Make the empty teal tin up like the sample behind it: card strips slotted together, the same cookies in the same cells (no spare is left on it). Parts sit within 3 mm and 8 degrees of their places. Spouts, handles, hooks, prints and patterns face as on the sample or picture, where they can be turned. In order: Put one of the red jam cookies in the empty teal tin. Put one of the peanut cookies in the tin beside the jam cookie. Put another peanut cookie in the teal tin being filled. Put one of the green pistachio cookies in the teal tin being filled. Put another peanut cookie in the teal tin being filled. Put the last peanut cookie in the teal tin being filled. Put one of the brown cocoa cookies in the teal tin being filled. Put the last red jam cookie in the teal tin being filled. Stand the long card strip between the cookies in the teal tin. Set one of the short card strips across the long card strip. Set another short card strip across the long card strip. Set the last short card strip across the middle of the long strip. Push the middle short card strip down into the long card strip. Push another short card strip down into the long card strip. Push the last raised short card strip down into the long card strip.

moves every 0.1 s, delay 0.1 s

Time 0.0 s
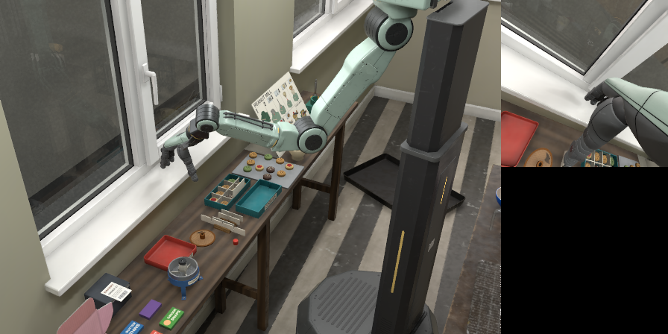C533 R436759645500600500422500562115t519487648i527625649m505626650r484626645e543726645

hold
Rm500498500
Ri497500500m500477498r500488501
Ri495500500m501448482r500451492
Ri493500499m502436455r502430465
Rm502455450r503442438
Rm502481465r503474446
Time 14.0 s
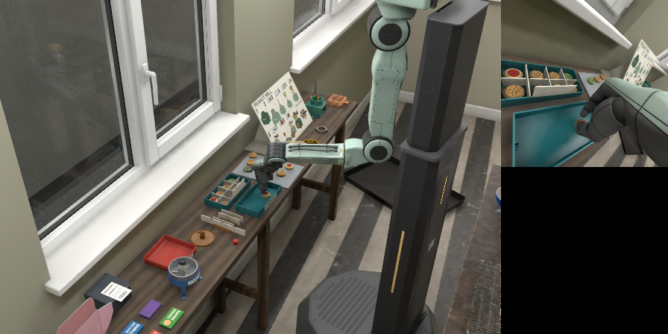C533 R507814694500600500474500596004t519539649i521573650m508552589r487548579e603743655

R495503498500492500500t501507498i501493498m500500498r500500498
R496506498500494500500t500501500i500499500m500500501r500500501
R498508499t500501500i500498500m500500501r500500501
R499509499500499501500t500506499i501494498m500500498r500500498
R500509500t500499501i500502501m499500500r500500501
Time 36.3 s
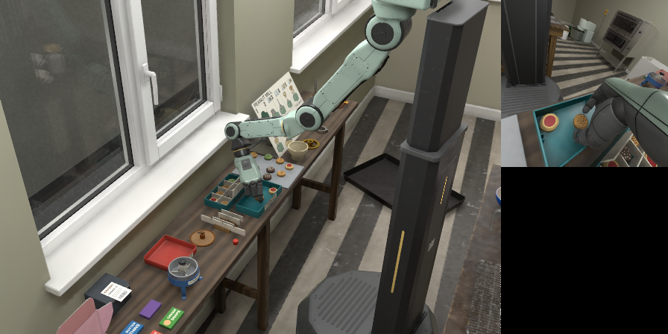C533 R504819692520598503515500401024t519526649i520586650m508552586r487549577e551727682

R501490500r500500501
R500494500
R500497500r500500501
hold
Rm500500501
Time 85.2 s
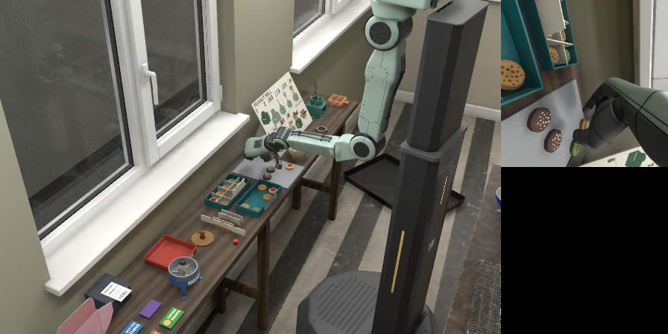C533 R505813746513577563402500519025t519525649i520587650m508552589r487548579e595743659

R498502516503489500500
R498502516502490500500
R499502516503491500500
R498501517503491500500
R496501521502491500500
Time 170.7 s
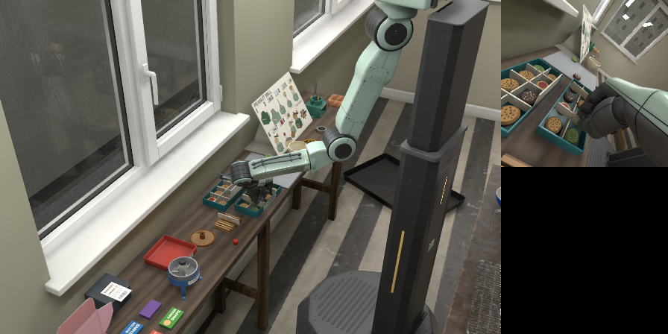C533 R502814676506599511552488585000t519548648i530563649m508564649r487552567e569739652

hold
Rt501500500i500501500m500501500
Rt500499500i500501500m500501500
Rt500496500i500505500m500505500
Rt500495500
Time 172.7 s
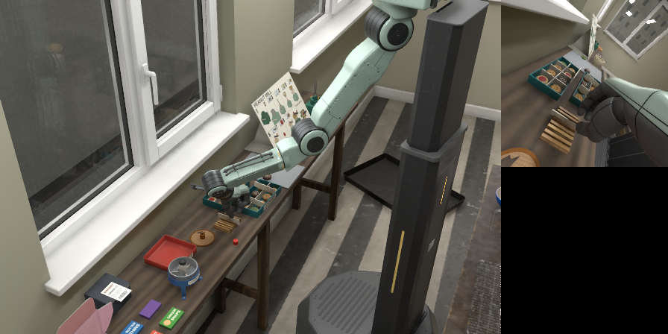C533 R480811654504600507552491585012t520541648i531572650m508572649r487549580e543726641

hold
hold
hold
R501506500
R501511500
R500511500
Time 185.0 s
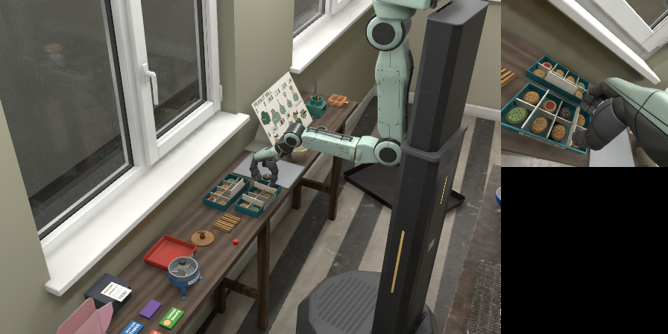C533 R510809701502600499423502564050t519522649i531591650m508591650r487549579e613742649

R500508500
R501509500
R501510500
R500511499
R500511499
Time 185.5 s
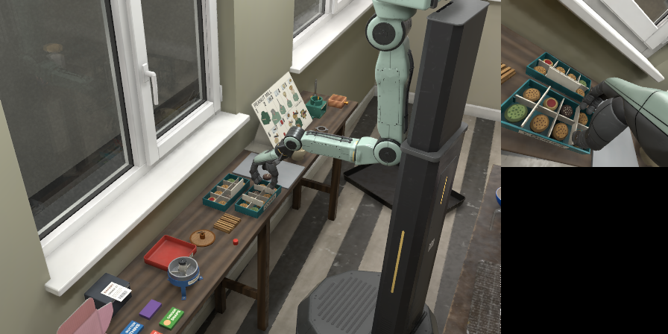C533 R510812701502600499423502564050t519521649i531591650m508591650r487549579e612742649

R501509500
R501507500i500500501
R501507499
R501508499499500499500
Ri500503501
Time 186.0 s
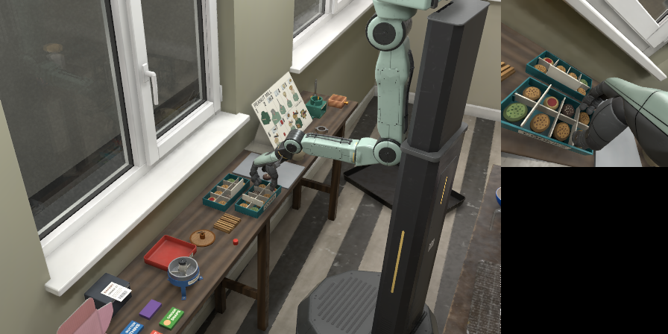C533 R510814701500600500423500564049t519521649i530589650m508591650r487549579e612742649

hold
Ri500504501
Ri501505501
R502506499
R502497499i501506501
R501487498
R495479492i500502500
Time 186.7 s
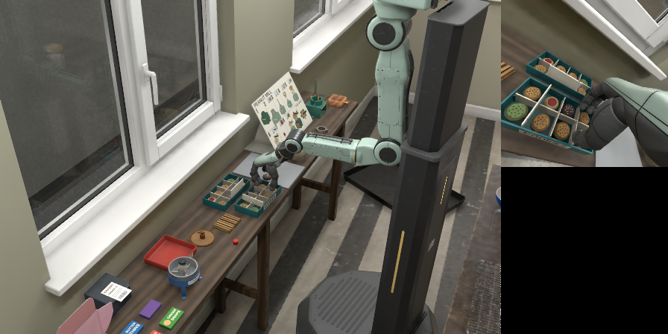C533 R510814701501600499423501564051t519522649i531592651m508591650r487549579e613742649

R491479483i500498499
R485487473i500497499
R481496467
R481501468
R484502473
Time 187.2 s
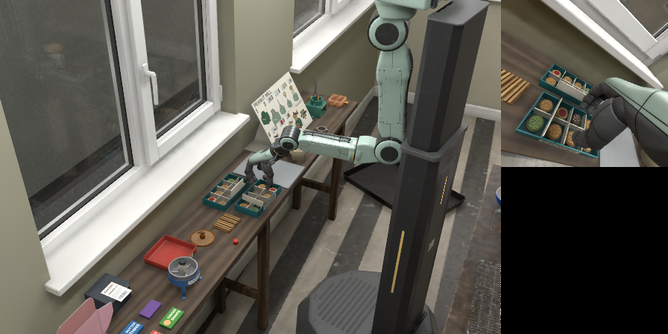C533 R504806690502600499423502564050t519522649i531591650m508591650r487549579e612742652

R489504480
R492506486
R496508493
R499508498
R500508500
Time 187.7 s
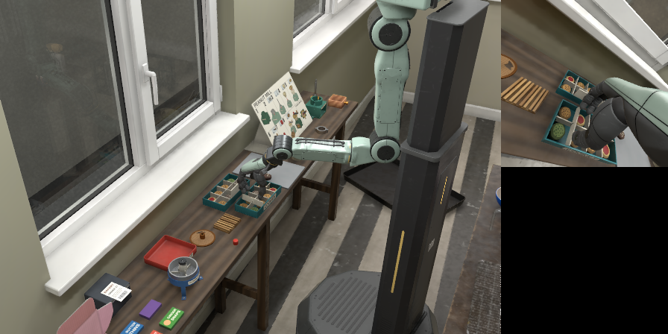C533 R498809680502600499423502564050t519522649i531591650m508591650r487549579e608743655

R501508501
R501510501
R501512500
R501512500
R501511500
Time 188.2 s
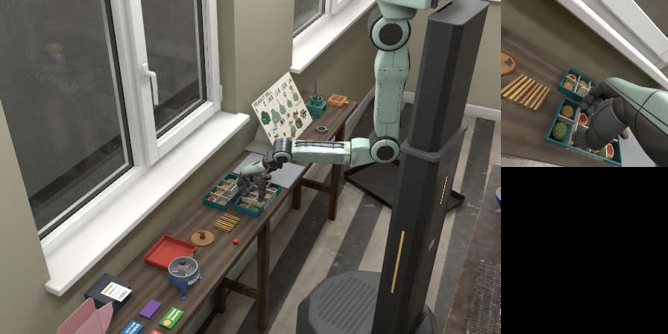C533 R498812681501600499423502564050t519521649i531590650m508591650r487549579e608743655

R501510500
R501509500i499501501
R501507500
R502508500t501502500
hold
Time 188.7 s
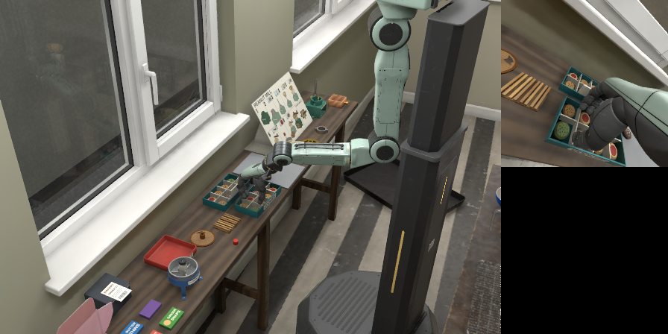C533 R497814681500600499423501564051t519520649i530589650m508591650r487549579e607743655

hold
Rt501502500i501503501
hold
Ri502504500
hold
hold
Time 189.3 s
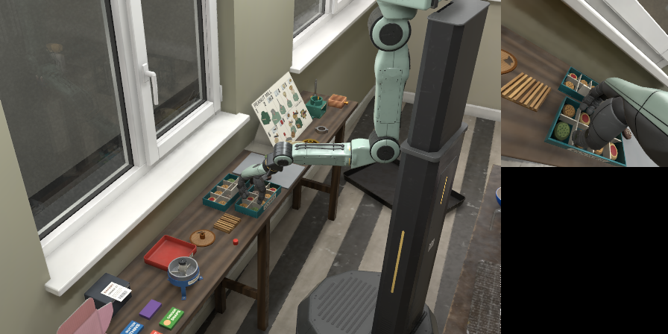C533 R498814681500600499423500564049t520522649i530589650m508591650r487549579e608743655

R501496500500498498500t500499500i501505501m500501500
R501482498500496499500t499494500i501510501m500504500
R497468495500494500500t499491500i500509500m500508500
R497461493500492500500t499490500m500508500
R495462490500492500500t500494500i499502500
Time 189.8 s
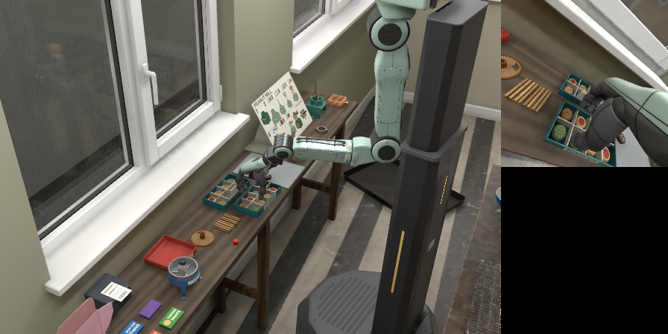C533 R497805679501600499419501559063t519516649i532600650m508597650r487549579e609743654

R494468489500493500500
R494476492500495500500m500501500
R496484494500497500500
R498491496
R500496498500499500500
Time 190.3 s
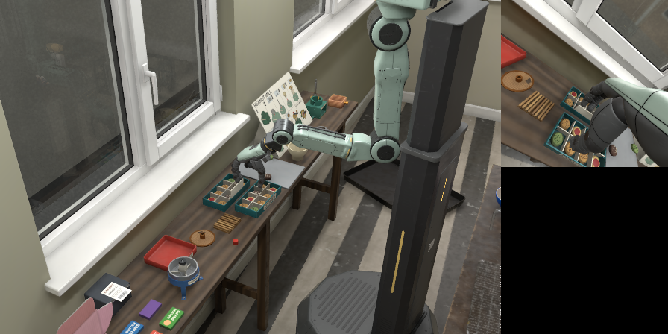C533 R495791675500600500414500550070t519512649i531601650m508600650r487549579e608743655

R500499500
hold
hold
R500500500
hold
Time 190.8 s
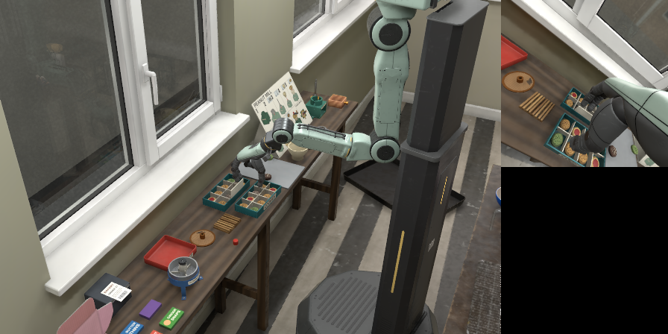C533 R495790675500600500413500550070t519512649i531601650m508600650r487549579e608743655

hold
hold
hold
hold
hold
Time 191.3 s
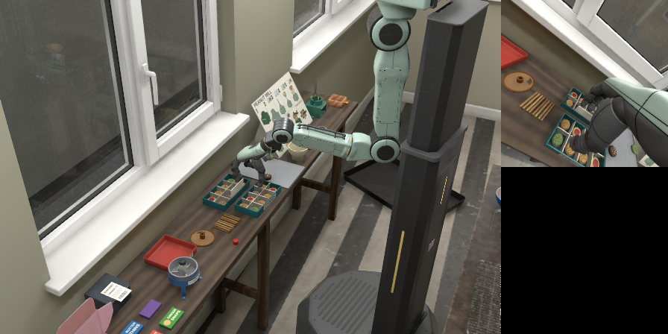C533 R495790674500600500413500550070t519512649i531601650m508600650r487549579e608743655

done
